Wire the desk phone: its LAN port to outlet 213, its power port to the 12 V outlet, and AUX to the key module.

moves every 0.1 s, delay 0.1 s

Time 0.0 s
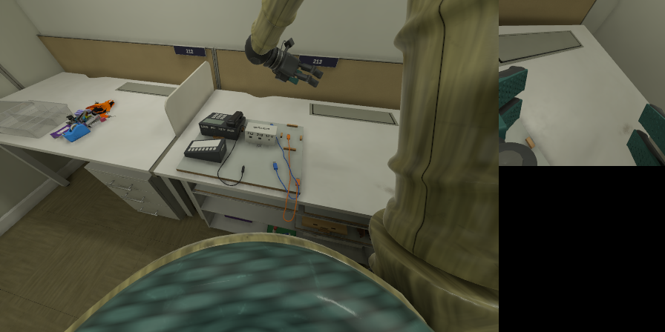C550 R555564421586548517534469411112e536464321

hold
R500499500
R500496500e500496500
R500491500e500491500
R500487499e500487500
R500484499e500484500
R500480500e500481500
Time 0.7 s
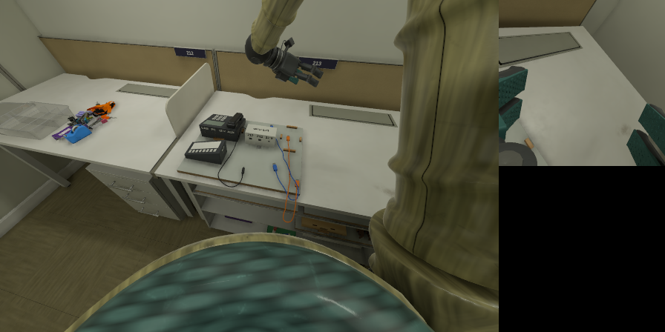C550 R555564421586548517534469411112e536463321

R499477500e500479499
R499475500e501478498
R500476500e501478498
R500479500e500479500
R500479500e500479500
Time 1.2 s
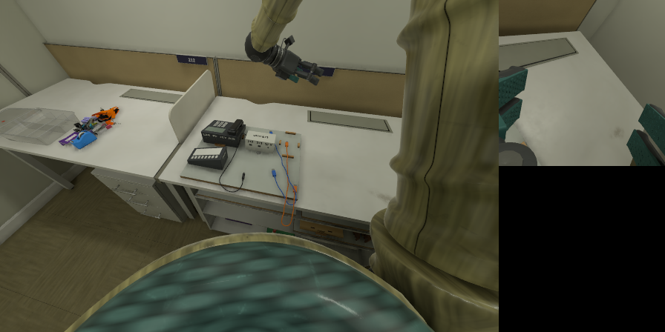C550 R555562421586548517534469411112e537462321

R500478500e500479499
R500479499e500480500
R499480499e500480500
R499481500e500480500
R500481500e499480501
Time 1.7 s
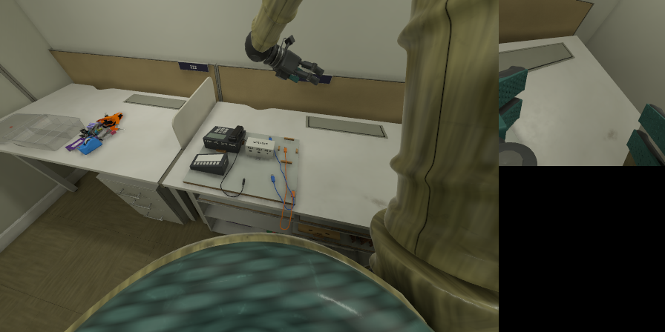C550 R555562421586548517534469411112e537462320

R500479500e499479500
R500479500e500479500
R500479500e501479500
R500480500e500479500
R500478500e500479500
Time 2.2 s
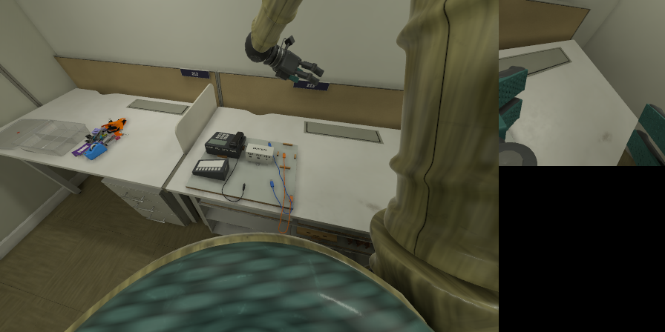C550 R555563421586548517534469411112e536462320

R499479499e500480500
R499479499e500480499
R500481500e500481500
R500481500e500481501
R500481500e500480501
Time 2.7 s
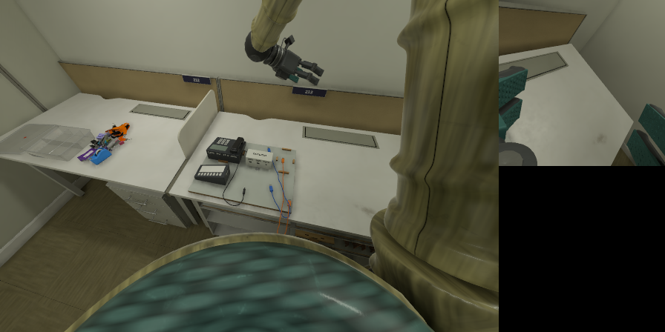C550 R555562421586548517534469411112e537462320

R500479500e500479500
R500478499e500479500
R500478499e500479500
R499480500e500480500
R499480500e500480500
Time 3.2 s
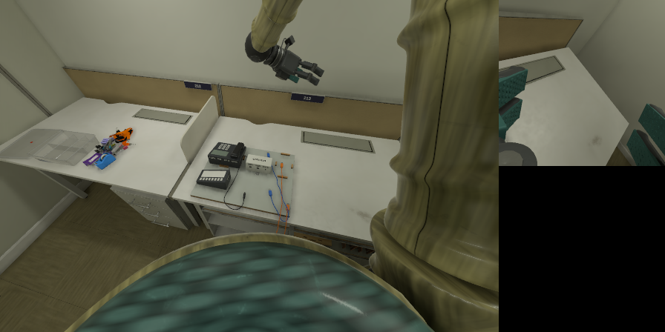C550 R555563421586548517534469411112e537462320

R500480500e500480500
R500480500e500480500
R500482500e500481501
R500484500e499481502
R500489499e499485502
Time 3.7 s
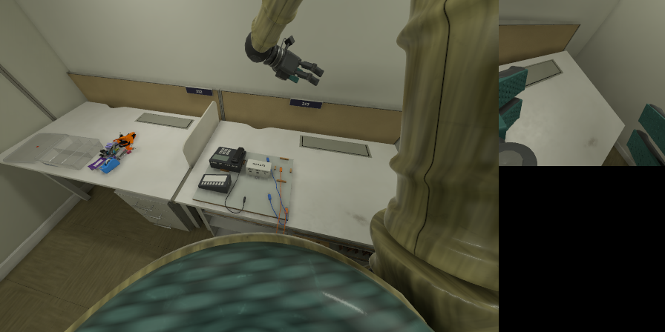C550 R555563421586548517534469411112e536462321

R499493499e500491501
hold
hold
hold
hold
R500499500
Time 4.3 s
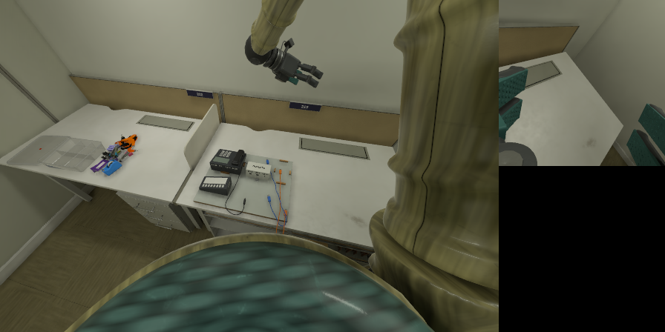C550 R555564421586548517534469411112e536464321

B500500501
B500500510
B500500527
R497499500 B500500545
R495499501 B500500556
R495499501 B500500559
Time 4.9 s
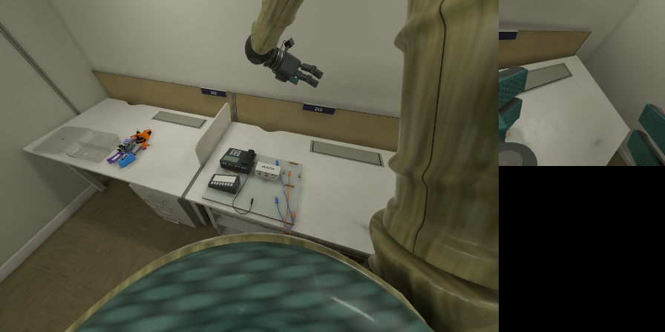C550 R555564421586548517534469411112e536464321

B500500556
B500500546
B500500529
R502500499
R504500498
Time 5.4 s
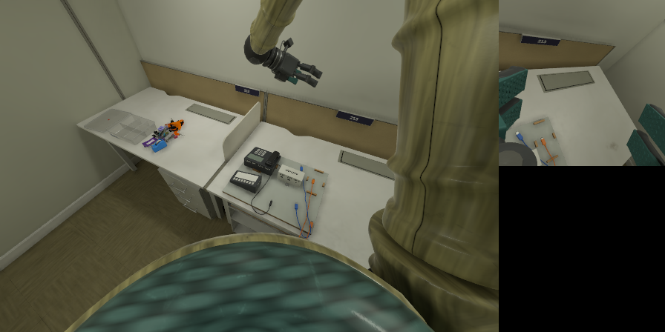C550 R555564421586548517534469411112e536464321

hold
hold
hold
R501508500502504501460
R505519500504508503460
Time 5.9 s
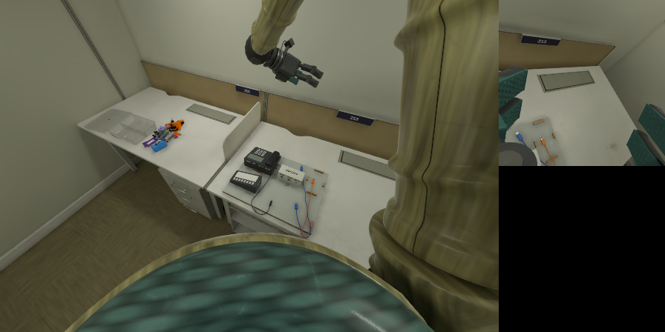C550 R556567421586549514531471409106e536465322

R509530500507513505460
R511538500509517506460e505519525
R512546500510520507500e509523529
R513550500512521508500e510525530
R514552500512522509500e512526528
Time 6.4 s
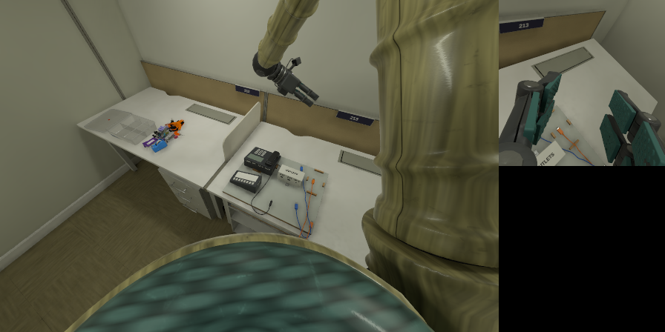C550 R562588421582558497504489401057e539475336

R514552500512522509500e516526527
R514551500512522509500e518525526
R513551500512522509500e520524524
R513552500513522509500e522525522
R514551500513522508500e524525519
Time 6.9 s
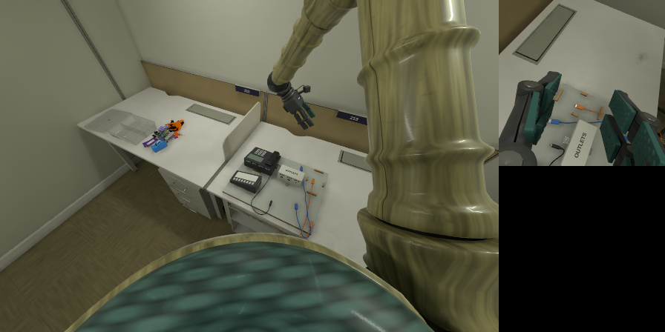C550 R569616421565573480462509408056e548490350

R513551500512522509500
R513550500512522509500
R513551500512523509500
R513551501512522509500
R513551501513522509500e531524512
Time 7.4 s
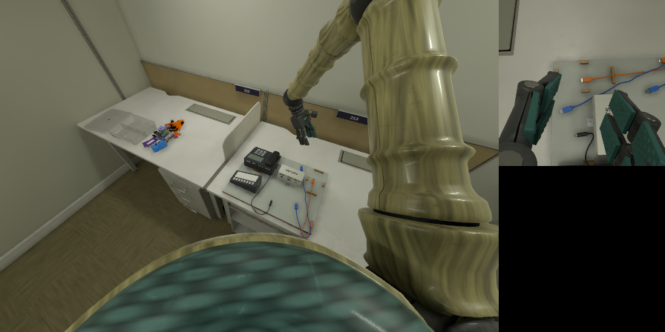C550 R577645422542587474425517436057e562504359

R513551500513522509500e532524510
R513551500513522509500e531525509
R513551501513522509500e530527508
R513551501513522508500e530528507
R511551500513522508500e530529506
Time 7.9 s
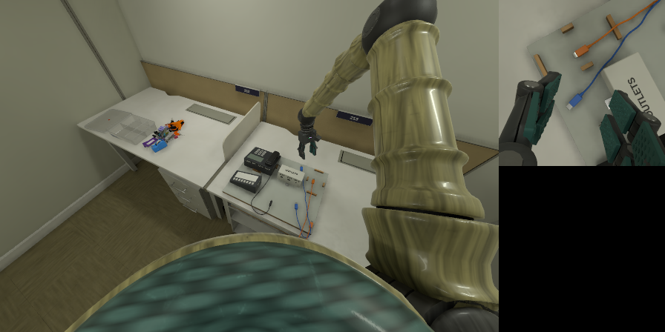C550 R584673423518597483404514477057e578519364

R507549498513521509500e527528505
R502546496512520509500
R498538495510517507500
R496527496507512505500
R496513497504506502500
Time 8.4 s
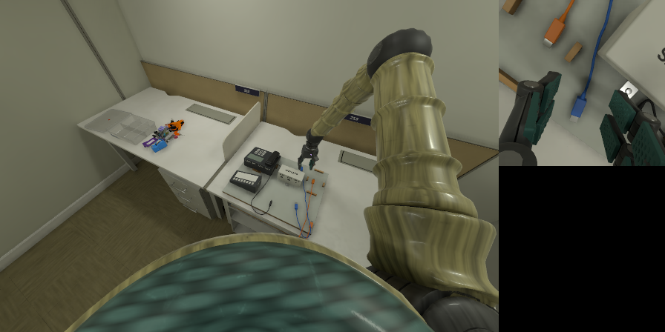C550 R585696421501600498401501513057e588532366

hold
R499499500501500500500
hold
R500501500500500500469
R500508504500501500500
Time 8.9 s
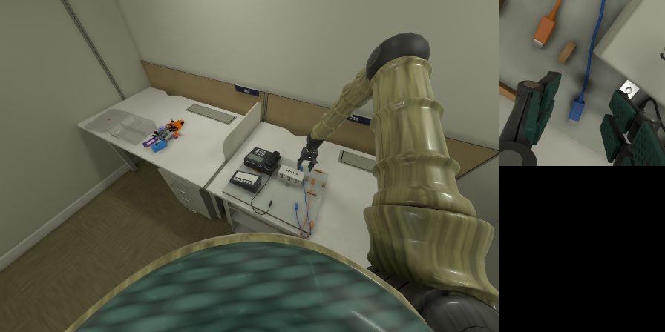C550 R585697421500600500401500515056e588533367

R499514508500502501500
R499518508
R500518507501501500500
R500515504
R499511502
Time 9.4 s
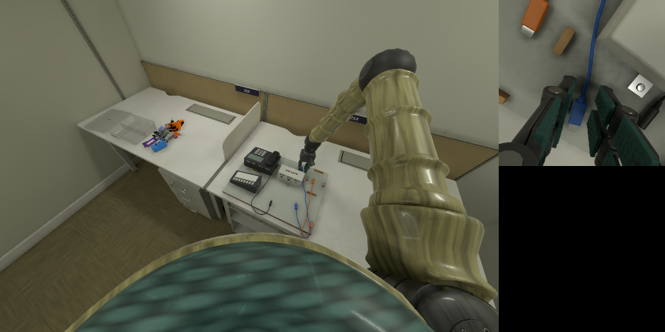C550 R585706425500600500401500517026e588542369

R500509501
R500508501
R500506500
hold
hold
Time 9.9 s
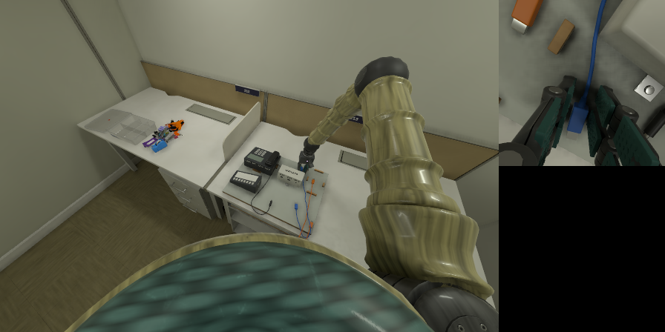C550 R585709426500600501401499517025e588546370

R500502500499500500490
R500502500499500500490
R500503500500500500490
R500502500500500500492
R499502500499500500492
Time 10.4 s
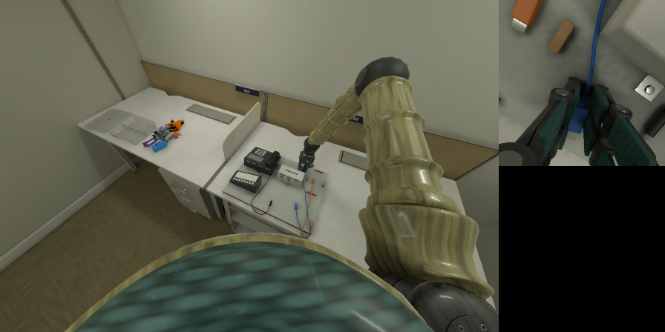C550 R585709426499600501401499517015e588546370

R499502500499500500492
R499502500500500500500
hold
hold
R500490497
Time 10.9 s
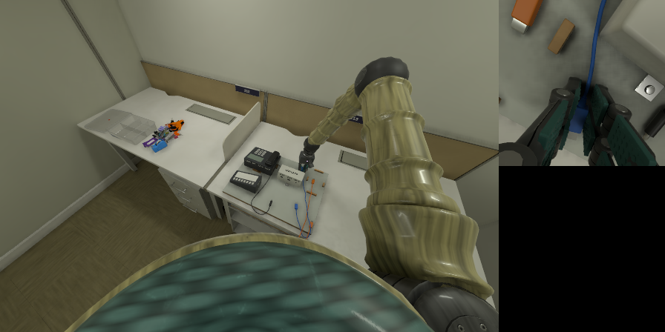C550 R585709426500600501402499517015e588546370

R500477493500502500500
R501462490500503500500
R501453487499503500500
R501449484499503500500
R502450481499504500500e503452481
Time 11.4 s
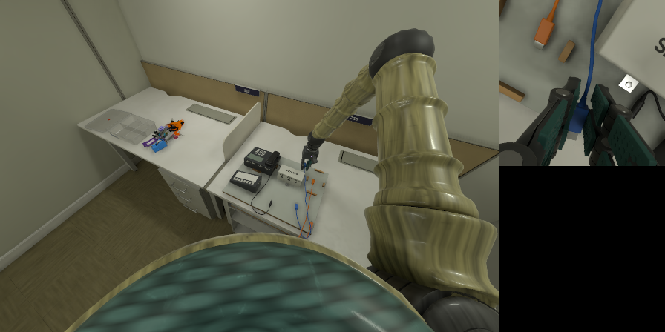C550 R586687419499600501403499522016e589526364

R504453474499504500500e504452478
R504459467499504500500e502456478
R497472462500504500500e496464482
R488484461500504499500e488473488
R478497460499504499500e478483497
